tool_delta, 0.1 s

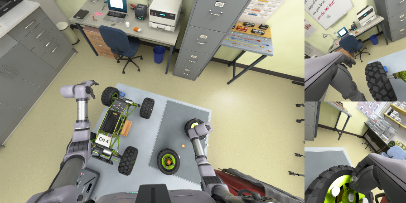R 437 916 119, -1 100 0, 96 1 29, 10, tips 15 34 124, 22 60 125, 5 58 125, -12 42 56, -28 39 51. L -440 700 361, 0 100 0, 4 0 -100, 96, tips 15 12 123, 26 -105 124, 5 -106 125, -16 -106 122, -40 -102 103. Base. Camera 1773, 0 93 36, 100 0 0

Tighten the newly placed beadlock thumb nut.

R501501500499499559490t503516494i499492498m500492497r500501500l500501499 L500500500500500500500 B500500500
